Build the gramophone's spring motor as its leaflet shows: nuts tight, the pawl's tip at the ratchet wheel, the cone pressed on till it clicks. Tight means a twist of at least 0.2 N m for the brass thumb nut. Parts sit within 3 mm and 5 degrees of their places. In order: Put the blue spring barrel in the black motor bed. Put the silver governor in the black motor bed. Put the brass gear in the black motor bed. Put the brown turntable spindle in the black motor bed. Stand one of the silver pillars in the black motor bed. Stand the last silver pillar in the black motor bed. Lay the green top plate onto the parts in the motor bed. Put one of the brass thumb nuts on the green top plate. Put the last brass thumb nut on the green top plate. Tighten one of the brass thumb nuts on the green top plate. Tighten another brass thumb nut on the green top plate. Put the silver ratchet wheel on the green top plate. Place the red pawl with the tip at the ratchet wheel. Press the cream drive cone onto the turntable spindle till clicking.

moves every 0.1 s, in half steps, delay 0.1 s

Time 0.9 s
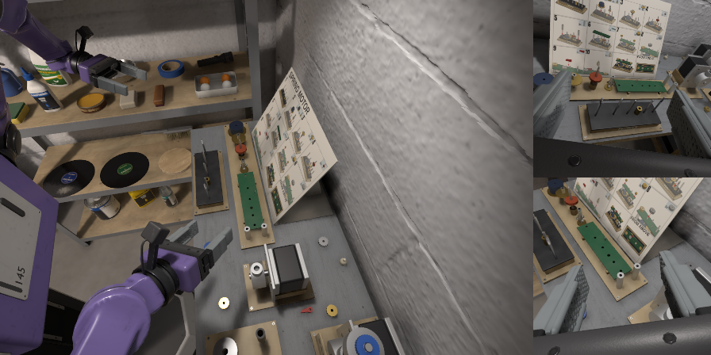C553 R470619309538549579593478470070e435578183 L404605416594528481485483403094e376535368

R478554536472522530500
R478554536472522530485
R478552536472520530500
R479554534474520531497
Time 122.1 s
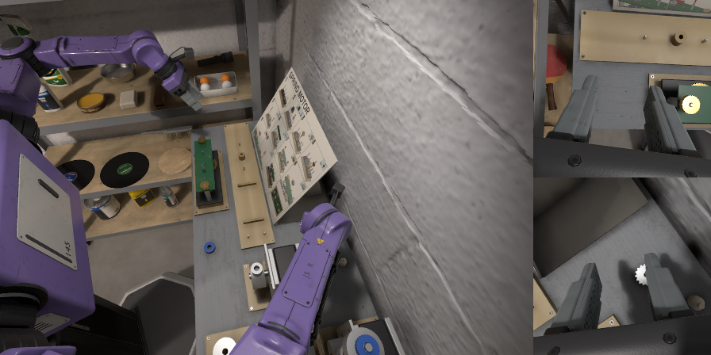C553 R533663332511587549597500476044e484590238 L439636434549587504507500400046e328591426

R514536496
hold
hold
hold
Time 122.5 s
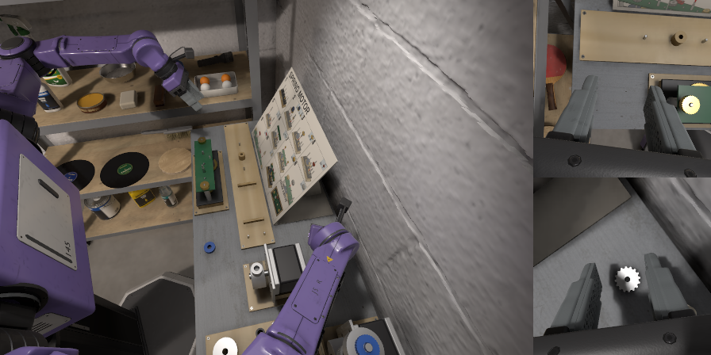C553 R537670331513584553597500477044e484596238 L439636434549587504507500400046e328591426

R500500500
hold
R500510500
R500530500
R500546500
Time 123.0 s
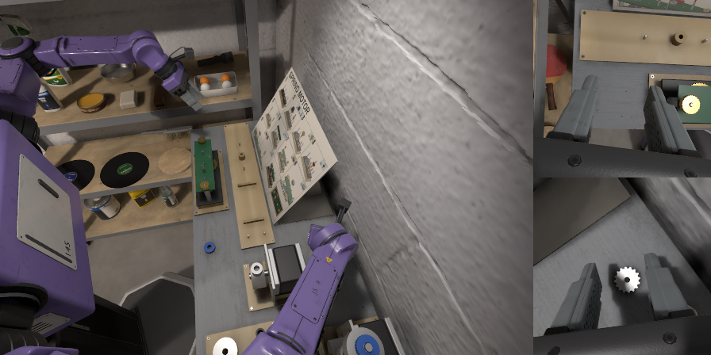C553 R537671331513584553597500476044e484596238 L439636434549587504507500400046e328591426

R501548498
R501536498
R500520500
hold
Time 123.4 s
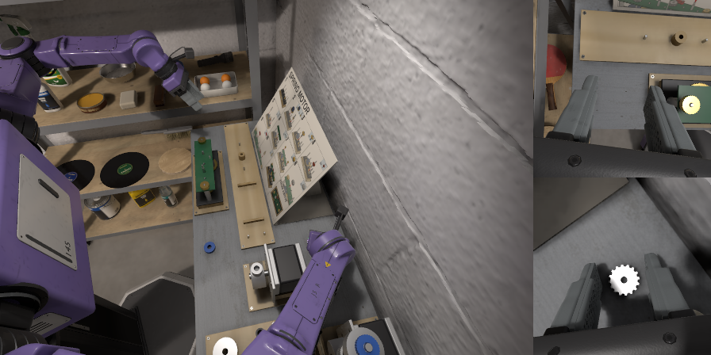C553 R538678331513584553597500476044e484600239 L439637434549587504507500400046e328591426

hold
hold
R500500500500500500478
hold
hold
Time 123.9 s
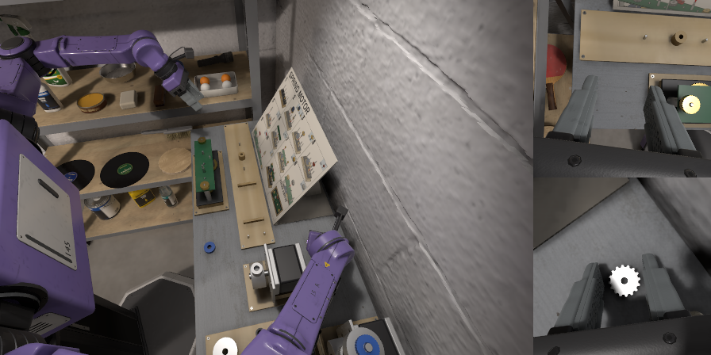C553 R537679331513584553597500476026e484600240 L439636434549587504507500400046e328591426

hold
R500492500
R500476500
R498452499
R498428499
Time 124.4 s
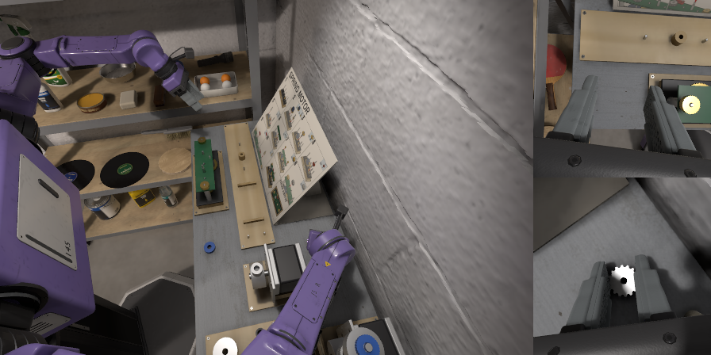C553 R538677331513584553597500476026e484599239 L439637434549587504507500400046e328591426

R498410499
R500404500
R494412501
R483428499
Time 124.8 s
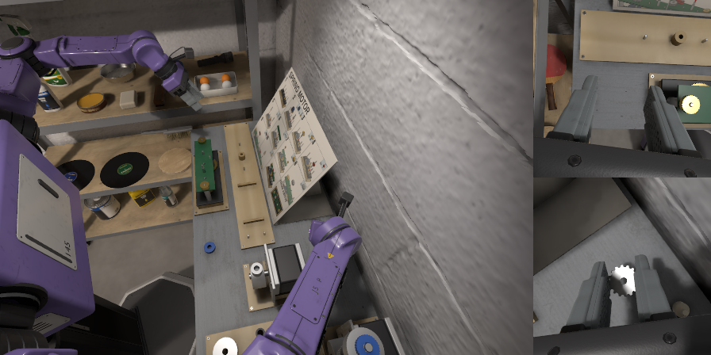C553 R537662331513584553597500476026e484593236 L439636434549587504507500400046e328591426

R460444501500498500500
R431456510500496500500
R407464524500494500500
R390470541500494500500
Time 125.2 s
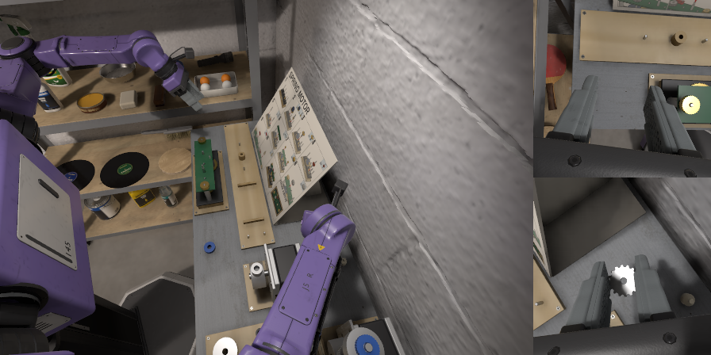C553 R530652332513584553597499477026e482587232 L439637434549587504507500400046e328591426

R385476553500494500500
R385480563500494503500
R387484570500494503500
R388486575502494501500
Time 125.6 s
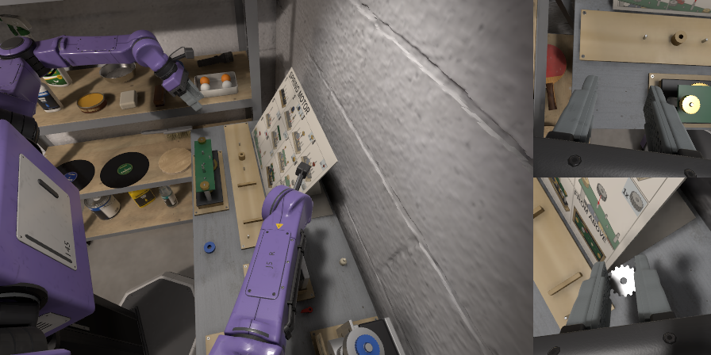C553 R510648341511584553598500481026e481582232 L439636434549587504507500400046e328591426

R389488577500494500500
R391490581500494500500
R392494582500494500500
R395496585500494500500
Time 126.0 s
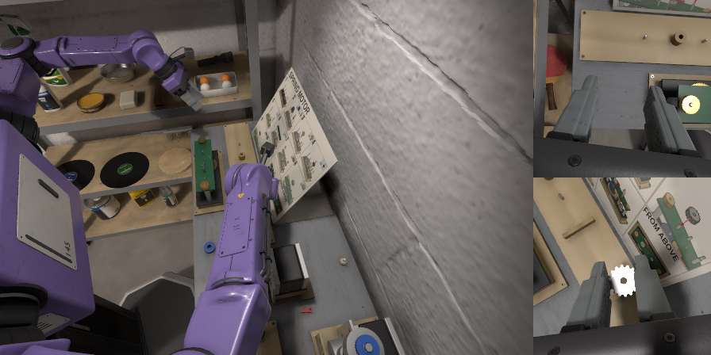C553 R492646354509584553599500484026e482578242 L439636434549587504507501400046e328591426

R397496586500492500500
R399496587
R399498587502494501500
R400502589503494500500e475490602
